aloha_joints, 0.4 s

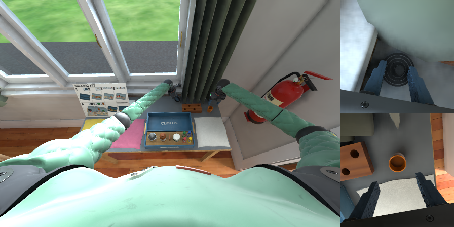R joints 35 51 -53 98 57 -83 37, 718 -369 132, 0 1 -100, 2 -100 -1, 63. L joints 41 9 -52 60 55 -67 -53, 865 -72 31, 5 -42 -91, -99 -10 0, 38. Torso joints 886. Base. Head 0 57. Camera 135 -5 901, 53 0 -85, 0 -100 0
[0.708, 0.151, -0.901, 1.041, 0.967, -1.167, -0.920, 0.34, 0.606, 0.888, -0.931, 1.705, 0.995, -1.457, 0.639, 0.57, 0.886, 0.000, 0.000, 0.000, -0.001, 0.999]

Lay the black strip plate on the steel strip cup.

[0.708, 0.148, -0.903, 1.037, 0.968, -1.168, -0.928, 0.29, 0.606, 0.888, -0.931, 1.704, 0.995, -1.456, 0.638, 0.57, 0.886, 0.000, 0.000, 0.000, 0.000, 0.999]
